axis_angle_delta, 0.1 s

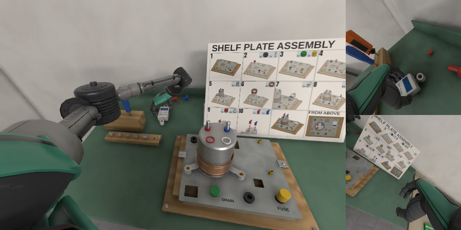R 431 -333 331, 0 0 -100, 94 34 0, 31, tips 15 24 124, 24 70 126, 6 70 125, -10 40 66, -22 39 59. L 567 442 34, 0 0 -100, 41 -91 0, 44, tips 16 -16 124, 21 -76 125, 4 -76 125, -13 -75 121, -28 -73 109. Base. Head 34 33. Camera 136 50 490, 61 47 -64, 56 -83 -8

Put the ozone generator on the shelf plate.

right position: 0.0 0.0 0.0; thumb: 0.0 0.0 0.0; index: 0.0 0.1 0.0; middle: 0.0 0.0 0.0; ring: 0.0 0.0 0.0; little: 0.0 0.0 0.0
left position: -0.1 -0.9 2.5; rotation: 0.01 0.00 -1.00 4.8; gripper: 3.0; thumb: 0.1 -2.9 -0.7; index: -0.1 1.7 -0.3; middle: 0.0 0.8 -0.2; ring: 0.0 0.4 -0.1; little: 0.0 0.1 0.0
base: 0.0 0.0 0.0
